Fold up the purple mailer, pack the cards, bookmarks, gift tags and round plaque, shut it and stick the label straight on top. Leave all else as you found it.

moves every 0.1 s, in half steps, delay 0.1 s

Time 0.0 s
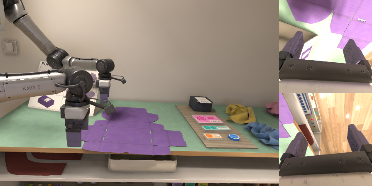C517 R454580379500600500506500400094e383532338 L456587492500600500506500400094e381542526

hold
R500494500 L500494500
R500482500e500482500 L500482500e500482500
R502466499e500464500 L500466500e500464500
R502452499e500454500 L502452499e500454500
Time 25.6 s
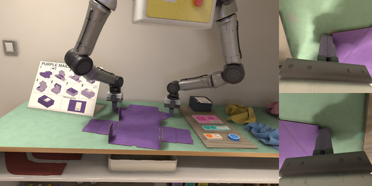C517 R555615518501600500599499488000e620535483 L466615529499600500599501488000e430534465

R486468501 L514470497
R482466501 L518466497500500498500
R482472503 L520472496e492496499
R486482503 L514484497
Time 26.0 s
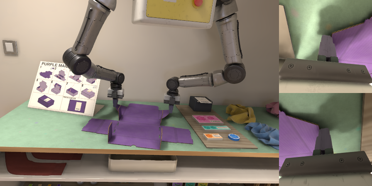C517 R554610518501600500599499488000e621535483 L467610528499600500599501489000e428533464

R506502501500500502500 L494506499
R524522498 L478524500
R524536498e509494502 L478536502
R510540498e497500505 L488538502
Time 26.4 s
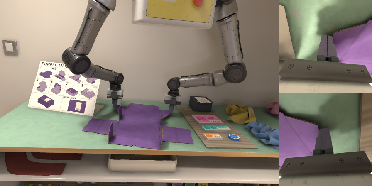C517 R556611518500600500599500489000e622535483 L465612528500600500599500488000e427532464

R502526500 L496526501
L500510498
R500500500
hold
L502500500
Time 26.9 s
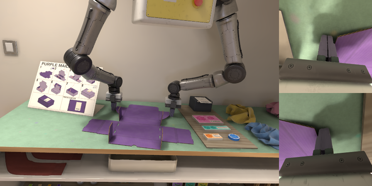C517 R556616518500600500599500489000e621535483 L464616528500600500599500488000e428533465

R494500503 L508500499
R489498504500500502500 L516498499
R486486503501500508500 L518486499501498492500
R484472501503500516500 L516472499499498484500
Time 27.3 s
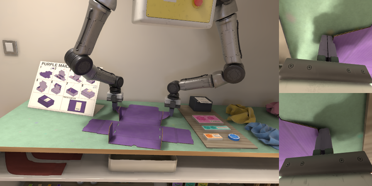C517 R555615518499600500599501489000e620535483 L466616528500600500599500489000e429533465

R476462502502500522500 L524464496498500476500
R468460504503500526500 L534460496497502474500
R458462504503500528500 L544464494497500474500
R452468505503500526500 L550470493496500476500
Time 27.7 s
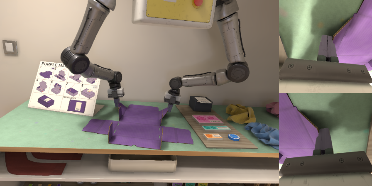C517 R550608519484599502598517489000e625533482 L471608528516599499598484489000e426532463

R446480504 L553480492497500484500
R444492504 L558492493
R440506505500500502500 L558508493
R442520507 L558520493
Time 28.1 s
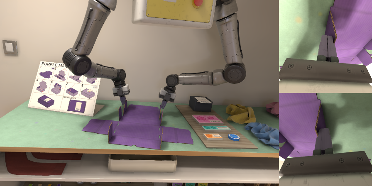C517 R539604520475597503596525489000e621535482 L482604527525597497596475489000e428533462

R450532505499500494500 L550530493501500504500
R460538503498500488500 L539538493502500510500
R474538501497500484500 L528540495501500516500
R486534501499500484500 L518536497501500518500
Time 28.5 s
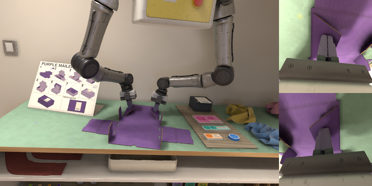C517 R529611521480598502597520489000e608539484 L492611526520598498597480489000e437537464

R492522501500500490500 L508520499
R500504500e498500509 L502504500
R510482498501500504500 L494488499499500496500
R522460498499498508500 L484470501499500494500
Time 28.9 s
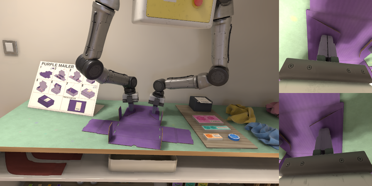C517 R528614521486599502598514489000e603541486 L493614525514599498598486489000e442538465

R540448495501494504500 L466460504499500496500
R548442497502484500500 L456456506
R538436507504462497500 L458446506501500506500
R519436525503440495500 L474438501503500514500
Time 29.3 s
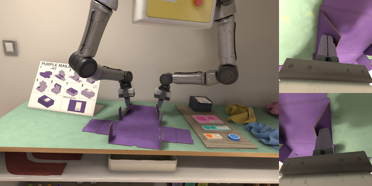C517 R536602521484599501599516498000e614538485 L486605526516599498598484489000e435536463

R494460558505426493500 L503448485501500518500
R473490586505424493500 L534466465501500516500
R461508599505424493500 L560484450500500510500e528512485
R457512596505424493500 L571498444501500508500e537516481
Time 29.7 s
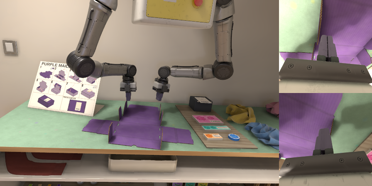C517 R534596534489599498587511549000e615534503 L489596521505600500599495489000e433535461

R449518589507424493500 L571512442501500508500e545518477
R442526580507424493500 L567526445501500506500
R445540567505424493500 L544552463
R455550553505428493500 L523572481
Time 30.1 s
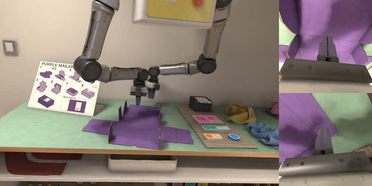C517 R522601553496600498547504588000e599531524 L504600509500600500599500489000e442539457

R477554529505444495500 L509568492
R491554508504462497500 L503552495
R502548498502480498500 L502538498500500500500
R500536498502494500500 L498528500
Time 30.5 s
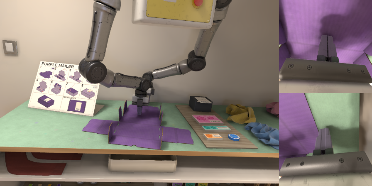C517 R518612558500600499514501599000e585529530 L505612508500600500599500489000e447540456

R500520498 L498516502
hold
hold
R501502494 L500506500
R500504488 L500508502
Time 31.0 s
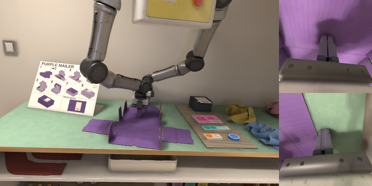C517 R518616558500600500511500599000e583530529 L505616508500600500599500489000e449541457

R499504484
R499502482
R499498486
R500492490
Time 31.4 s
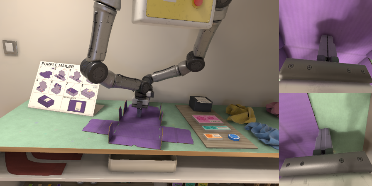C517 R518616556500600501511499599000e583530528 L505616508500600500599500489000e449541457

R500484488 L500508500500500500500
R501476486
R499470482
R498466480e520494509
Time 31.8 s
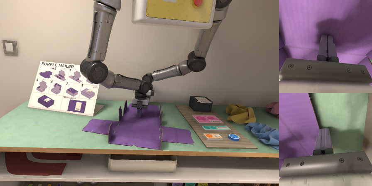C517 R518613556500600501511499599000e586530528 L505616508500600500599500489000e449541457

R498470480
R497482484
R501506504
R502526522
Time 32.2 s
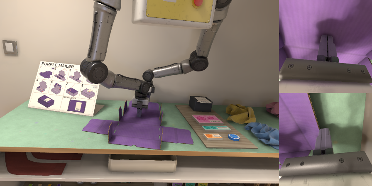C517 R518608554500600501511499599000e589529530 L505616508500600500599500489000e449541457

R502538522
R502540512
R502526502
R500508500
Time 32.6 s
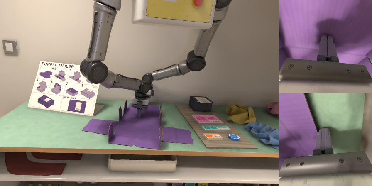C517 R518614557500600500511500599000e584529529 L505616508500600500599500489000e449541457

hold
R502500502
hold
hold
hold
R502500502
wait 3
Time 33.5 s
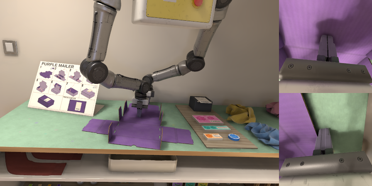C517 R518616557500600500511500599000e584530529 L505616508500600500599500489000e449541457

R501500492
R501496484500502500500
R501486482496502501500
R501474484492500499500
R499466474488500500500
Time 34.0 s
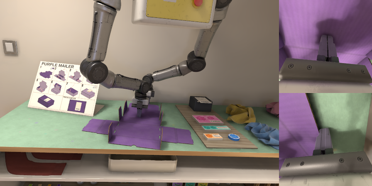C517 R518614555500600500512500599000e585530529 L505616508500600500599500489000e449541457

R497460464484500501500
R496462454480500502500
R494468446478500502500
R494478444480500504500
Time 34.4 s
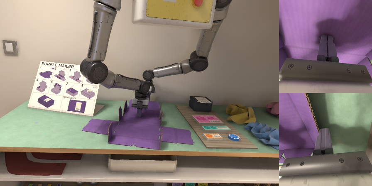C517 R518607551499600492512509599000e589529529 L505616508500600500599500489000e449541457

R494488446486500503500
R495498450490500502500
R496504454492500499500
R496506466
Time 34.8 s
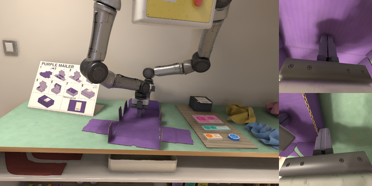C517 R516603541498598481512520597000e591530527 L505616508500600500599500489000e449541457

R499504484
R503502514502498502500
R506496542506498501500 L498504502
R507484560518500497500 L498478502
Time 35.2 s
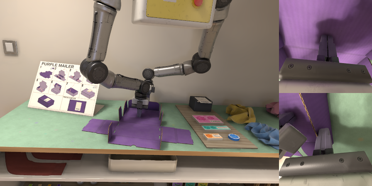C517 R516603536498598478512522597000e591531526 L505616508500600500599500489000e449541457

R509470557530500496500 L496444503500500500526
R514462508528500497500 L487414505e463490499
R523464447520500496500 L467406506
R523476402510500498500e545510467 L429436511
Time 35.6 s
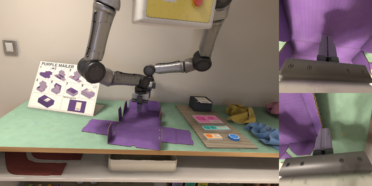C517 R518598547499600493512507599000e595529529 L505608509500600500599500489000e445540456

R517490383 L399476517
R508504377 L404510520
R495514375500500500500 L433532512
R490520378 L469552506
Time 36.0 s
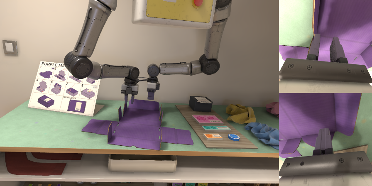C517 R522594523500600500512500599000e602532520 L487598512500600500599500489026e431535455

R486520381 L488562502
R484522381 L498564500
R482524379e474522438 L502558498500502500474
R478528382e468518437 L500536498
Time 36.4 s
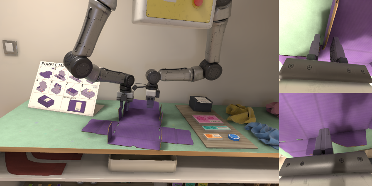C517 R519598501500600500512500599000e599538506 L483608513500600500599500489026e432535456

R475532387e465516433
R473536387e461514430
R474538391e457512433
R477536411
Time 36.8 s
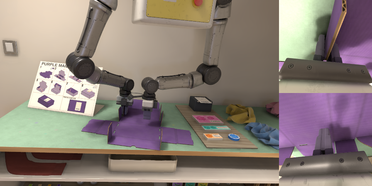C517 R514605476500600500512500599000e591542492 L483615513500600500599500488009e434536456

R482534434
R491534463
R497530484
R500520498
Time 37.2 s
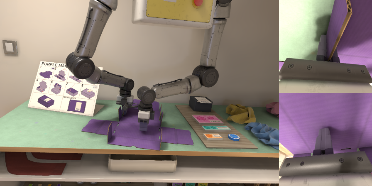C517 R510613457500600500512500599000e584543481 L483615513500600500599500488003e434536456

hold
hold
hold
R499508494
R498514488 L500498500
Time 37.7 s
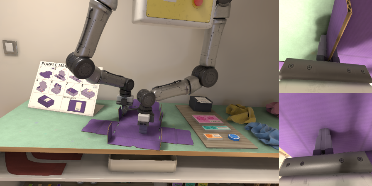C517 R510616457500600500512500599000e583543481 L483615513500600500599500488003e434536456

L500490500504498499500
R498514488 L500480498510498498500
L499466494516498497500
R500516490498500500500 L498458490518498499500
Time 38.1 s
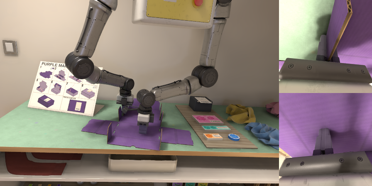C517 R509616457500600501512499599000e583543480 L483613512500600503599500487003e432535454

L497456486
L499458482498498498500
R501516496 L498464476480498502500
L498464468464498505500e494498523
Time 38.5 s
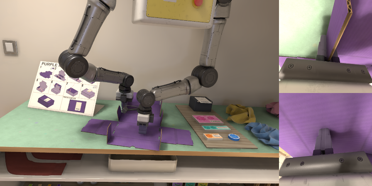C517 R509615456500600501512499599000e582543480 L482605510501599512599501488003e428533448

L501472463456500504500
L500482457454500504500
L499490453454500504500
L499496453458500504500
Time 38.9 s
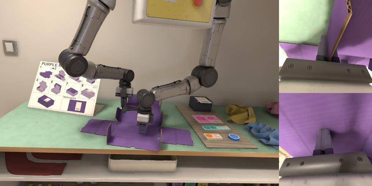C517 R509615455500600500512500599000e582543480 L481601505498600492599501488003e428533452

L500502455464498503500
L501506461468500502500
L502510469476500500500
L504510477492500499500
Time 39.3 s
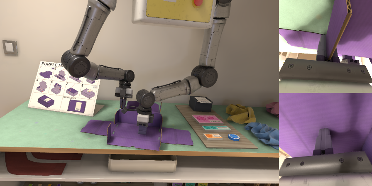C517 R509616455500600500512500599000e582543479 L480600497495594467599501488003e430534455

L503500483538500495500
L503486485583500489500
L502482479597500486500
L502484479593500487500
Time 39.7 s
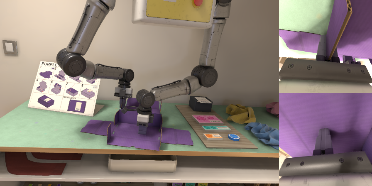C517 R509616455500600500512500599000e582543479 L480598496497599488599502488003e424531446

R504506501502500500540 L502488479577500488500
R504486499502500500540 L505498481543502492500
R504458491508500499540
R505432475522500496540
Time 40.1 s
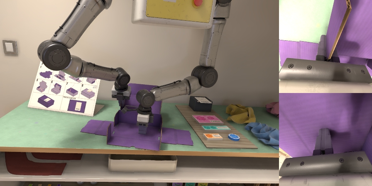C517 R509615455500600500512500599000e583543479 L480593493504592539599500488003e418523427

R509422451536500495540e491498461 L501514492
R516426432544500494540
R527442424548500493540
R539470413548500493540
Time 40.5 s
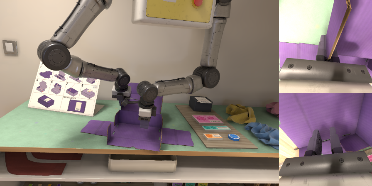C517 R510601449502598519512481597022e582542472 L480593493505591541599500488003e418523426

R551494413544500494540
R555508425538500495500
R553516447530500496500
R550526483e523492469
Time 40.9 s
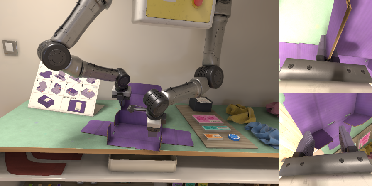C517 R520597430507585553510447584062e579539455 L480593493505591541599500488003e418523426

R541526511504500499500
R524514522
R508498523498500500500 L501514492500500500500
R504488524496500501500
